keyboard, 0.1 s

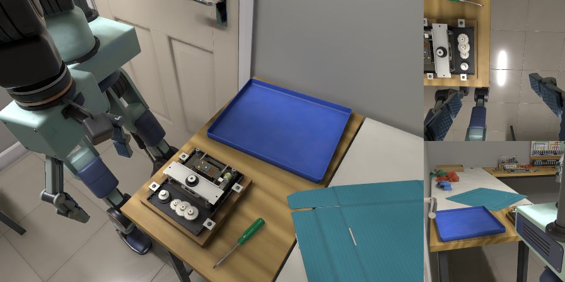R -198 374 251, 0 100 0, -34 0 -94, 115. Base. Camera 585, -5 75 65, 100 6 0

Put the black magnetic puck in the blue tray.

> d12 f2 w9 q7 x33
